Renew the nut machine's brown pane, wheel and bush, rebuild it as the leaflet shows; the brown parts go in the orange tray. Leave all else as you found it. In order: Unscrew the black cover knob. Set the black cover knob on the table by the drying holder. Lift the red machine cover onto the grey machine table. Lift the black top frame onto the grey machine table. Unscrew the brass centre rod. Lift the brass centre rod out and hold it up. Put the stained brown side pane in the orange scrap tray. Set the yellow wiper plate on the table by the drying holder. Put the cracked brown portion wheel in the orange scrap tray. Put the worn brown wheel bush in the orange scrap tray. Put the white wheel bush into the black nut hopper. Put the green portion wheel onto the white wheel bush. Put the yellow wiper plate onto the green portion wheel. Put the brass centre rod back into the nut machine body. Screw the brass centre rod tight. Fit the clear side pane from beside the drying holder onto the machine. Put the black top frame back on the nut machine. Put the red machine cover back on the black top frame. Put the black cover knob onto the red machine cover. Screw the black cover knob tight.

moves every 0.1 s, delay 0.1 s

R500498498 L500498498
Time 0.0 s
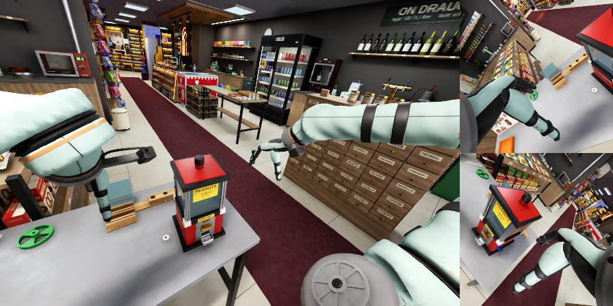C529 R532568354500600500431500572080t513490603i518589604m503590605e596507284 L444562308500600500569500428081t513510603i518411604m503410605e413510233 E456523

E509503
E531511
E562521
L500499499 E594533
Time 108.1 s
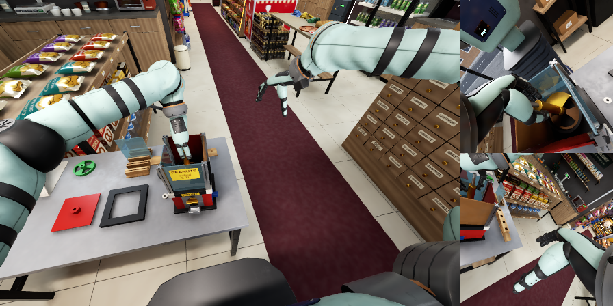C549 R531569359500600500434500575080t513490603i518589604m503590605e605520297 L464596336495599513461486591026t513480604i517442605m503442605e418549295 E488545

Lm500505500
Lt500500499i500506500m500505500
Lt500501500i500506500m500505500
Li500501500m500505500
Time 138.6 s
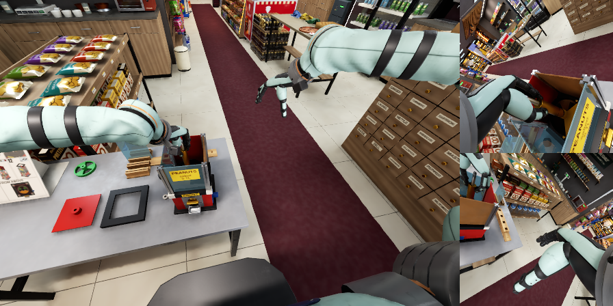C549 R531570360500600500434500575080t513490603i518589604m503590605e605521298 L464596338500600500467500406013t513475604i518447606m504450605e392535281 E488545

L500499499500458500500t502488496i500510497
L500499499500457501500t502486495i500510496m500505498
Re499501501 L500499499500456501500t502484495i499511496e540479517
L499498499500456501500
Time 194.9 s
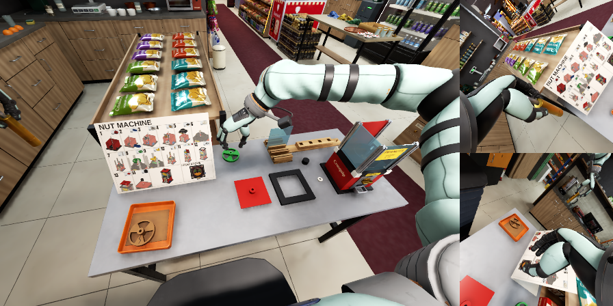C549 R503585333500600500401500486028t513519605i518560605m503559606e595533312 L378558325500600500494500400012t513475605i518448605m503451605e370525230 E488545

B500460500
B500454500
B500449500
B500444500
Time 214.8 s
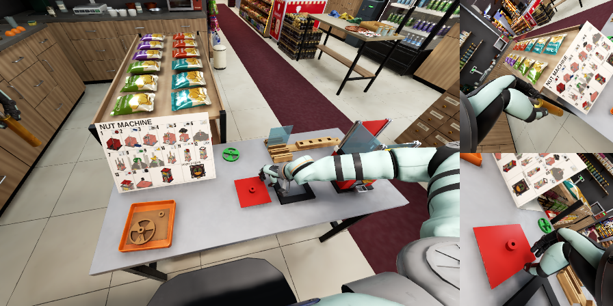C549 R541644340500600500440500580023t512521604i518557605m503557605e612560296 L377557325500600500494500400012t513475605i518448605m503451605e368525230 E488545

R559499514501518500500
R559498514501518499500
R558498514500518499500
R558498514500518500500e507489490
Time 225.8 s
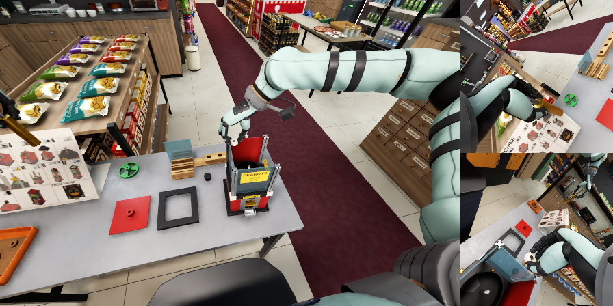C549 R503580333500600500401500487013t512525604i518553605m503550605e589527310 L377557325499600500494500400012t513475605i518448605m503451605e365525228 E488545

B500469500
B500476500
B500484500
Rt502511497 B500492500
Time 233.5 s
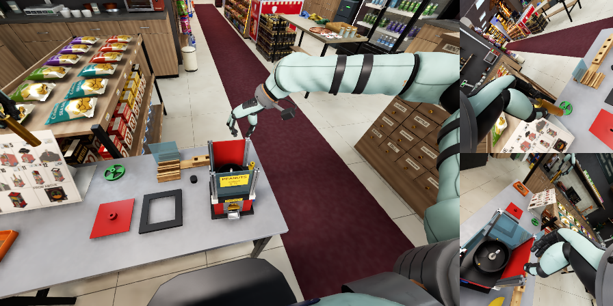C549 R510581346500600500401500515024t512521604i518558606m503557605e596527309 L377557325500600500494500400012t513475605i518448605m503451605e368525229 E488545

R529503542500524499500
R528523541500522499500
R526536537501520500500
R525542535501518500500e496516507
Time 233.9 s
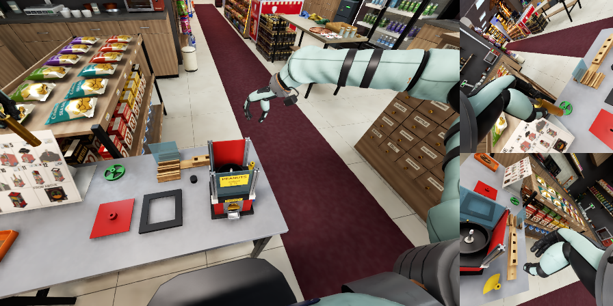C549 R522584364500600499412500548024t512521604i518558606m503557605e598527307 L377557325500600500494500400012t513475605i518448605m503451605e368525229 E488545

R524543534501518500500e493515509
R524543533501518500500
R523543532501517499500
R522541531501517499500
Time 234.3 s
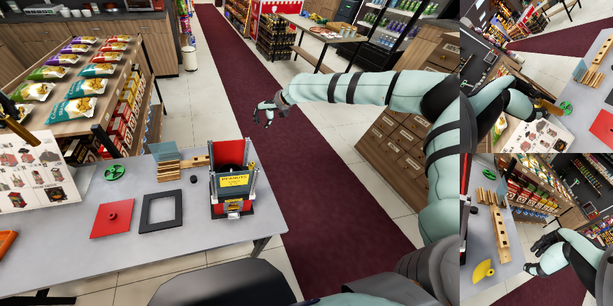C549 R533603379500600499429501570024t512521604i518558606m503557605e595534310 L377557325500600500494500400012t513475605i518448605m503451605e368525229 E488545

R520537529501515500500
R516529521501511500500
R511520513502508499500
R506511506
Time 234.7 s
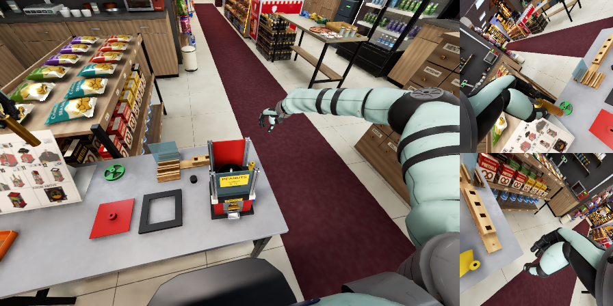C549 R540618391499600498444501583024t512521604i518558606m503557605e590544314 L377557325500600500494500400012t513475605i518448605m503451605e368525229 E488545

hold
hold
R500499498500500500500
hold
hold
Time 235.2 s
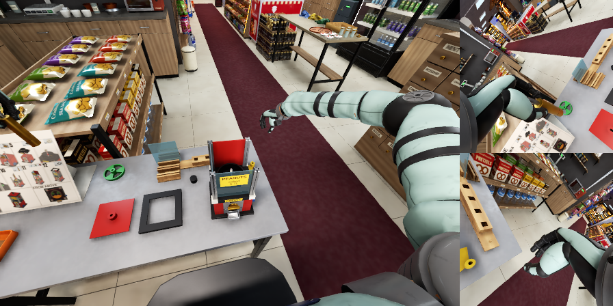C549 R541620392500600499446500584024t512521604i518558606m503557605e588546315 L377557325500600500494500400012t513475605i518448605m503451605e368525229 E488545

hold
hold
R500498498
hold
R500498499
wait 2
B500500501
B501504509
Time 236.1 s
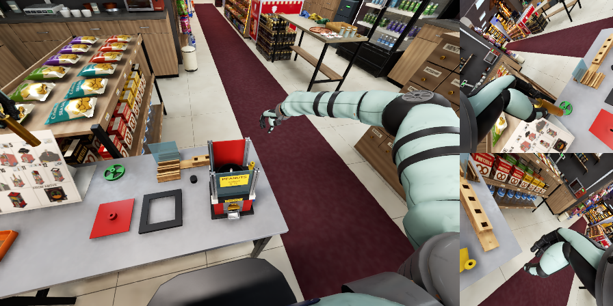C549 R541620392500600499446500584024t512521604i518558606m503557605e588546315 L377557325500600500494500400012t513475605i518448605m503451605e368525229 E488545

B502510524
B503516539
B503521552
B503525561
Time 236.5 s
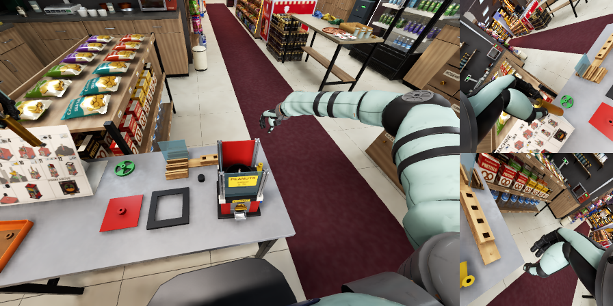C549 R540620392499600499446500584024t512521604i518558606m503557605e586546315 L377556325499600500494500400012t513475605i518448605m503451605e366525229 E488545

B504527565
B504527565
B504525560
B503521551
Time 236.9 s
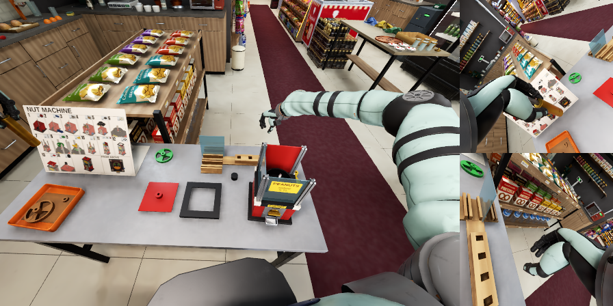C549 R541620392500600499446501584024t512521604i518558606m503557605e589545315 L377557324500600500494500400012t513475605i518448605m503451605e369524229 E488545

B502515538
B502508522
B502504510
B503505514
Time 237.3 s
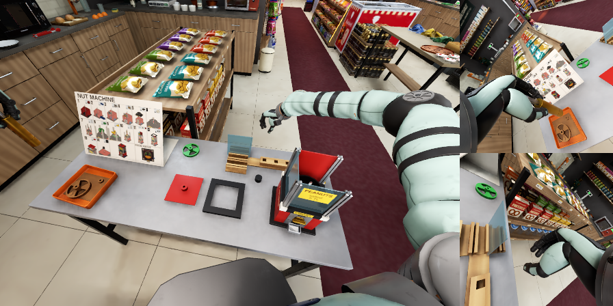C549 R542619392501600500446501584024t512521604i518558606m503557605e590546316 L378557325500600500494500400012t513475605i518448605m503451605e370525229 E488545

B506510529
B510516545
B513521556
B514523563
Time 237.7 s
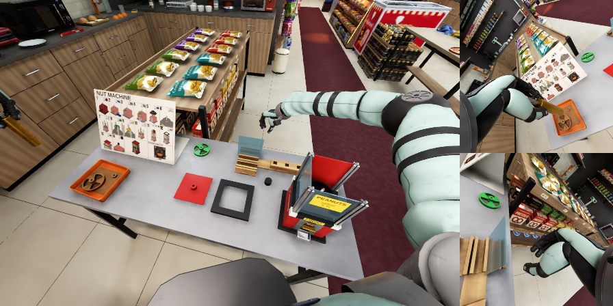C549 R540620392499600499446500584024t512521604i518558606m503557605e585546316 L377556325499600500494500400012t513475605i518448605m503451605e365525230 E488545

B514524566
B513523564
B512520556
B510515544
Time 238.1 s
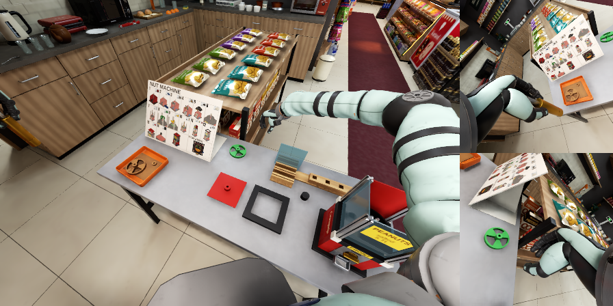C549 R541620392500600499446501584024t512521604i518558606m503557605e589545314 L377558324500600500494500400012t513475605i518448605m503451605e369524228 E488545

B507510530
B503505514
hold
hold
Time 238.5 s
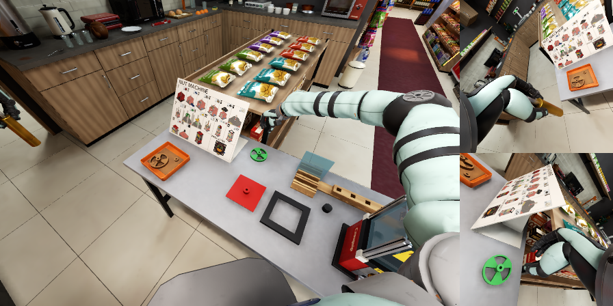C549 R541620392500600499446501584024t512521604i518558606m503557605e590546315 L378557324500600500494500400012t513475605i518448605m503451605e369524229 E488545

hold
hold
hold
hold
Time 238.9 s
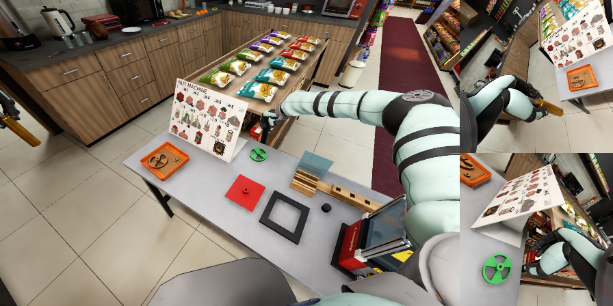C549 R541620392500600500446500584024t512521604i518558606m503557605e588546315 L377557325500600500494500400012t513475605i518448605m503451605e367525229 E488545

hold
hold
R501506498t500498500i499502500m501502500
R499516498t500495500i499505500m501505500
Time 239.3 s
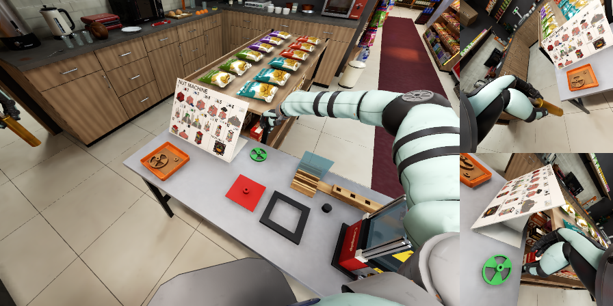C549 R541620392500600499446501584024t512521604i518558606m503557605e588546315 L377557325500600500494500400012t513475605i518448605m503451605e368525229 E488545

R497527498
R497535499501499500500i500503500
R497539499
R498538498
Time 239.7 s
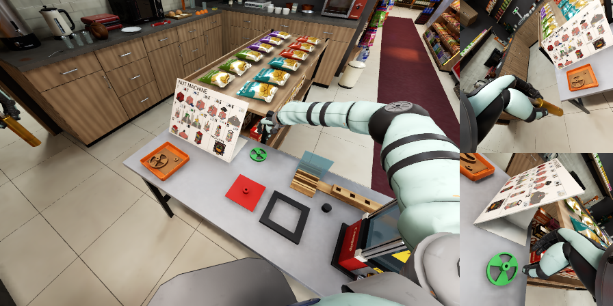C549 R539631392500600500445500584033t512517604i517562606m504562605e585554316 L377557325500600500494500400012t513475605i518448605m503451605e368525229 E488545

R499529498
R500520498
R501509498
hold
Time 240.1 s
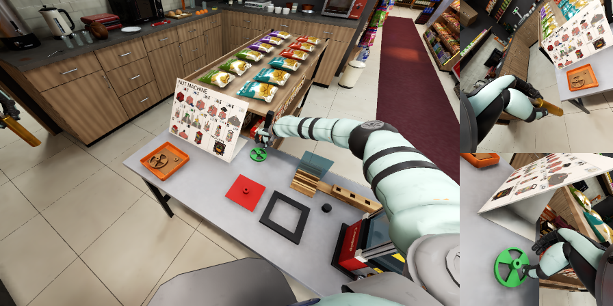C549 R539645392500600500445500584033t512516604i518563606m504562605e581565316 L377557325500600500494500400012t513475605i518448605m503451605e368525229 E488545

hold
hold
hold
R500507500500497500500
R499516501500495500500
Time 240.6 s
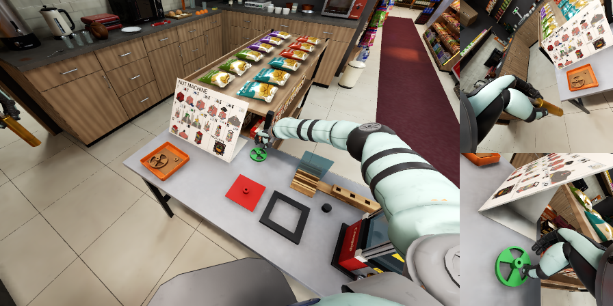C549 R539646392500600500445500584033t512516604i518563606m504562605e580565316 L377557325500600500494500400012t513475605i518448605m503451605e368525229 E488545

R500522501500496500500
R500523500501497500500
R500518499
R501512498
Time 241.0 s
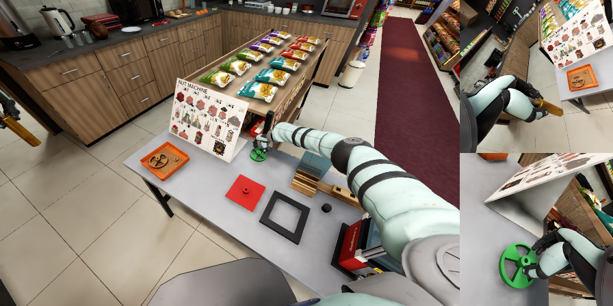C549 R538655393500600500440500580033t512516604i518563606m504562605e574577314 L377557325500600500494500400012t513475605i518448605m503451605e368525229 E488545

R501505498
hold
R501498499
hold
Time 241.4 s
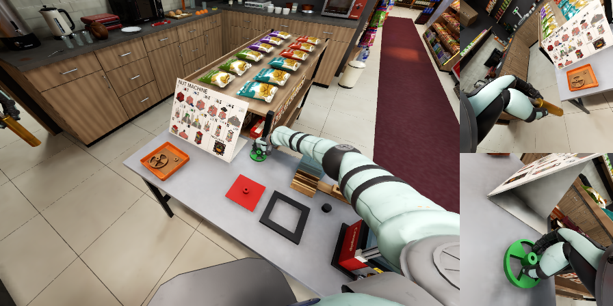C549 R538659393500600500440500580033t512516604i518563606m504562605e571580313 L377557325500600500494500400012t513475605i518448605m503451605e368525229 E488545

hold
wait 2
R501497498
hold
hold
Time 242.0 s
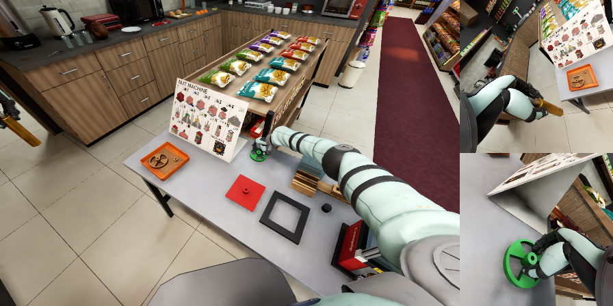C549 R538659393500600500440500580033t512516604i518563606m504562605e571580313 L377557325500600500494500400012t513475605i518448605m503451605e368525229 E488545

hold
Rt500506500i500494500m500495500
hold
Rt500506500i500494500m500495500
Rt500505500i500494500m500495500
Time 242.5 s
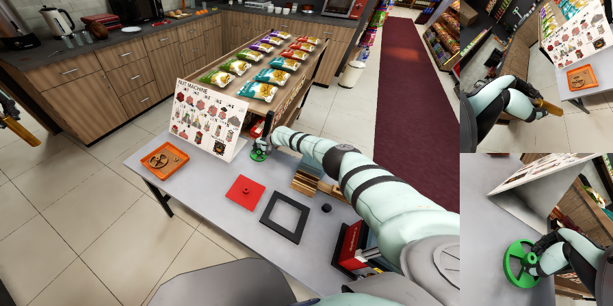C549 R538659393500600500440500580024t512521605i518558606m504558605e571580313 L377557325500600500494500400012t513475605i518448605m503451605e368525229 E488545

Rt500504500i500494500m500495500
Rt500504500i500494500m500495500
Rt500499500i500498500m500495500
Ri500499499m500495500
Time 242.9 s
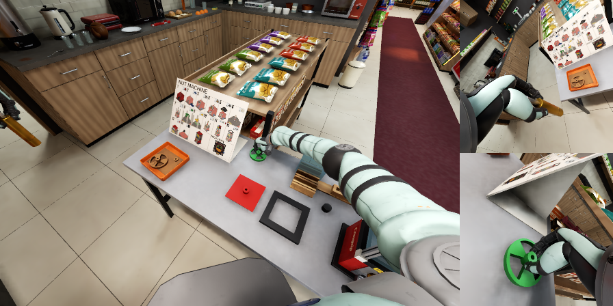C549 R538659393500600500440500580016t512524605i518553606m504552605e571580313 L377557325500600500494500400012t513475605i518448605m503451605e368525229 E488545

Rm500495500
Rm500494500
Rt501506499i500496499m500499499
Rt501511497i500493498m500499498
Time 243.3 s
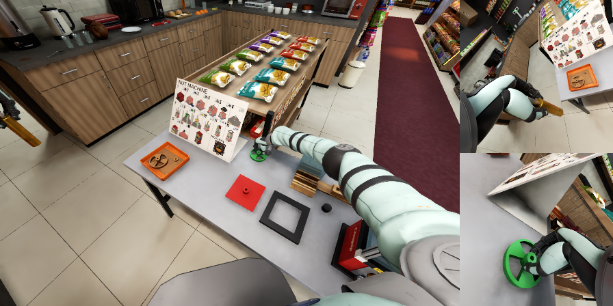C549 R538659393500600500440500580016t512521605i518552605m504548606e571580313 L377557325500600500494500400012t513475605i518448605m503451605e368525229 E488545

R500495498 Lt503485495m500501499
R500491497t501511497
R501484497499500501500i499493498m500497499
R501477498e512480505
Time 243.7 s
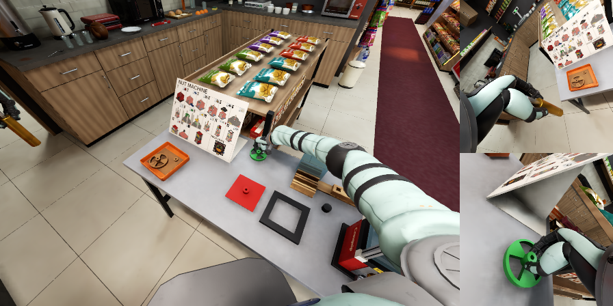C549 R538657392500600500440500580014t512524604i518552605m504549605e573578313 L377557325500600500494500400012t513474605i518448605m503451605e368525229 E488545

R499471496t501512497i499491497e514473506
R495464494500498500500t501513496i500490497m500496498
R485461487500494500500t501514496
R473462477500489500500
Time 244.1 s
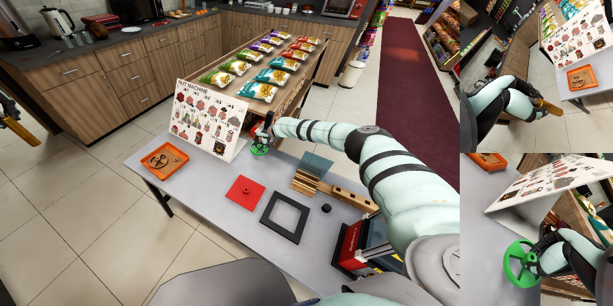C549 R536644391500600500438500579013t512524604i518551605m504548605e580567316 L377557325500600500494500400012t513474605i518448605m503451605e368525229 E488545

R465462472499485500500
R461461470499483500500
R460461469499483500500e498475503
R459462468499483500500
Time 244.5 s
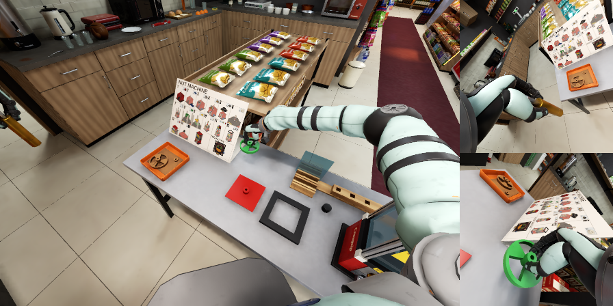C549 R521628379500600500422500563013t512524604i519551605m504548605e584554317 L377557325500600500494500400012t513474605i518448605m503451605e368525229 E488545

R459462468499483501500
R459461469499483501500
R460461469500483500500
R460461469500483500500
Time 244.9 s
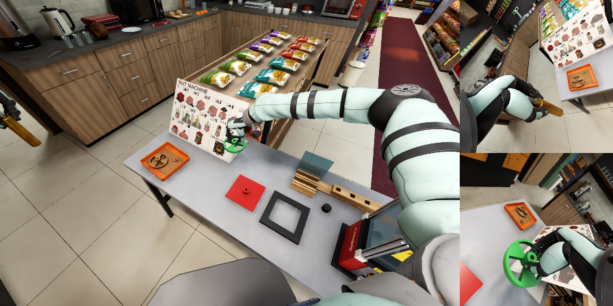C549 R503612366500600500409500542013t512524604i519551605m504548605e582544318 L377557325500600500494500400012t513474605i518448605m503451605e368525229 E488545

R460461469499483501500e481486505
R459461469499483501500t503514496i498490496e477485505
R459461469500483500500e473485505
R460462469500483500500
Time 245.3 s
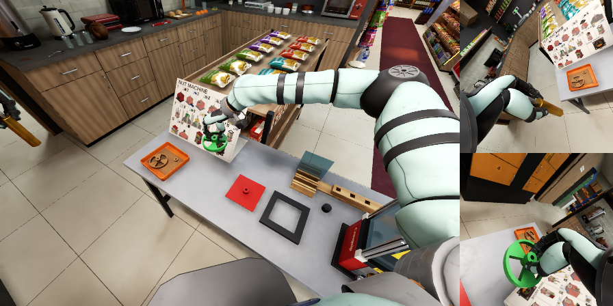C549 R485595353500600500402500517013t512524604i518551605m504548605e574537320 L377557325500600500494500400012t513474605i518448605m503451605e368525229 E488545

R462463470499484501500t502512497i500491497m500498499
R465465472499485501500t502510498i500492498
R472471477500487500500 Lt501485495m500501500
R480479483500491500500
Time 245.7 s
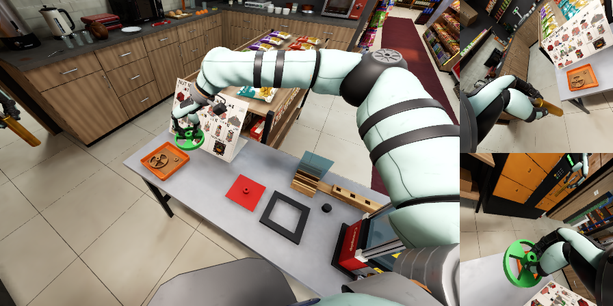C549 R468580341500600499400500493013t513524604i517552605m503548605e562531321 L377557325500600500494500400012t513474604i518448605m503451605e368525229 E488545

R488487489500495501500
R496493495
R501497498
hold
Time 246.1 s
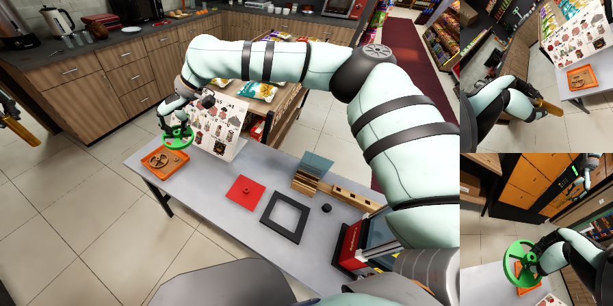C549 R463576337500600500401500487013t513524605i517552606m503548605e556530321 L377557325500600500494500400012t512474604i518448605m503451605e368525229 E488545

hold
Rt500510497m500499500 Lt503486496m500502499
hold
hold
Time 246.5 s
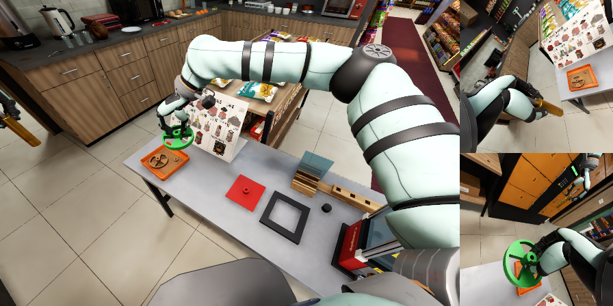C549 R463576337500600500401500487013t512524604i517552606m503549605e556530321 L377557325500600500494500400012t512474604i518448605m503451605e368525229 E488545

hold
hold
R503498499
R503499500
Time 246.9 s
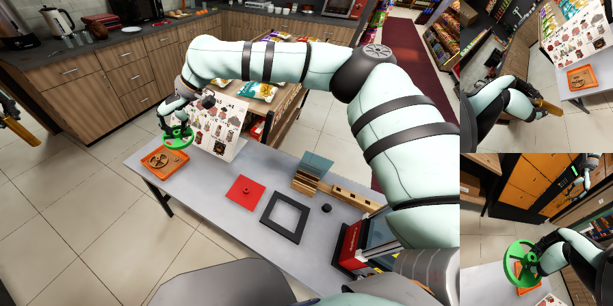C549 R463576337500600500401500487014t512524604i517552606m503549605e556530321 L377557325500600500494500400012t512474605i518448605m503451605e368525229 E488545

hold
hold
hold
B498498496
B492491484
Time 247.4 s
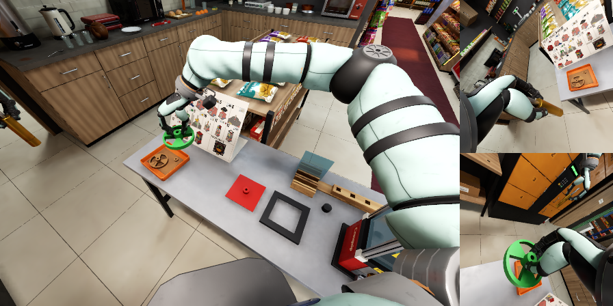C549 R464576337500600500401500487014t512524604i517552606m503549605e556530321 L377557325500600500494500400012t512474605i518448605m503451605e368525229 E488545

B483483469
B475475455
B469469443
B465466436
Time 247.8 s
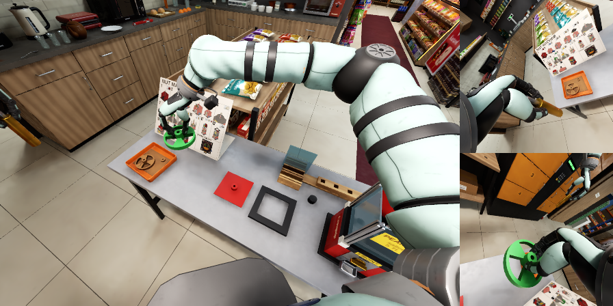C549 R465577337500600499401500487013t512524604i517552606m503549605e560529320 L379558324500600500494500400012t512474605i518448605m503451605e371524228 E488545

B464465434
B466467437
B470471444
B477477456
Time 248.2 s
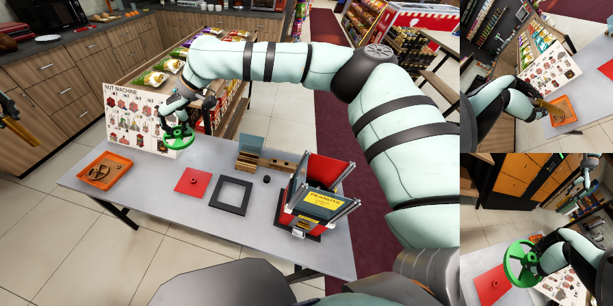C549 R463576337499600500401499487013t512524604i517552606m503549605e554530321 L377556324499600500494500400012t512474605i518448605m503451605e366524229 E488545

B485484471
B493492486
B496492489
B494484478
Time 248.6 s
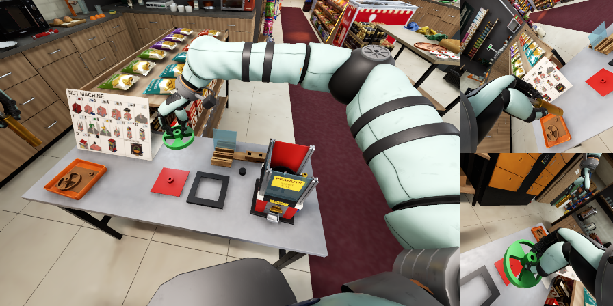C549 R463576338499600500401499487014t512524604i517552606m503549605e554530322 L377557325499600500494500400012t512474605i518448605m503451605e366525231 E488545

B489472463
B485462449
Lt504485495m501501500 B481455439
B480452435
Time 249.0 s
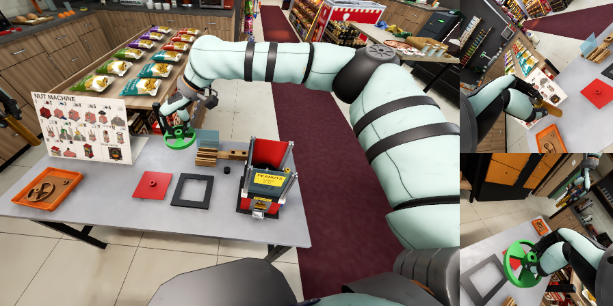C549 R466577337501600500401501487013t512524604i517552606m503549605e562530321 L379558325501600500494500400012t512474605i518448605m503451605e372524229 E488545

B480452435
B482457441
Rt502509498i500491497m500498499 B485465452
B490474465
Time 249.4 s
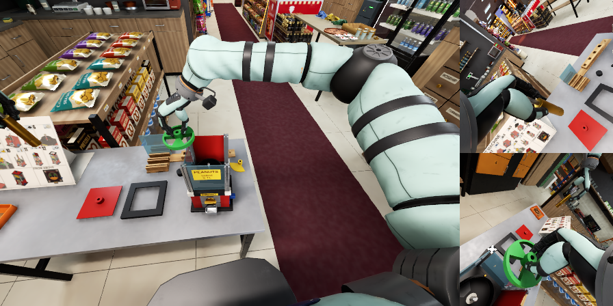C549 R463576337499600499401499487013t512524604i517552606m503549605e554530321 L377556324499600500494500400012t513474605i518448605m503451605e366524228 E488545

B495486481
hold
hold
Lt502485496
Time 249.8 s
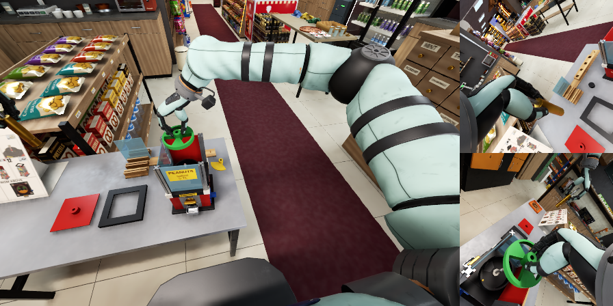C549 R463576338499600500401499487014t512524604i518551606m503549605e554530321 L376557325499600500494500400012t514474605i518448605m503451605e366525230 E488545

hold
hold
R506497498
hold
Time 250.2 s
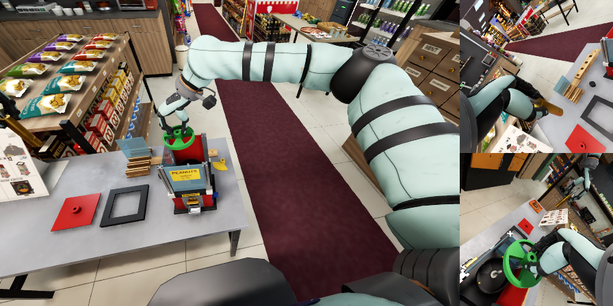C549 R464576337500600500401500487014t512524604i518551606m503549605e557530321 L378557325500600500494500400012t513474605i518448605m503451605e369525229 E488545

hold
hold
R500500499
R502508499
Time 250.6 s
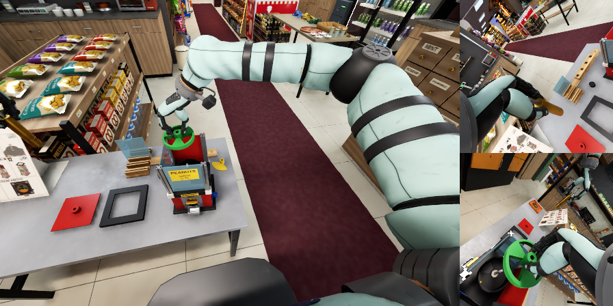C549 R463576337500600500401500487014t512524604i518551606m503549605e556530321 L377557325500600500494500400012t513474605i518448605m503451605e368525229 E488545

R503518499
R503530499
R502539499
R501540499501501500500
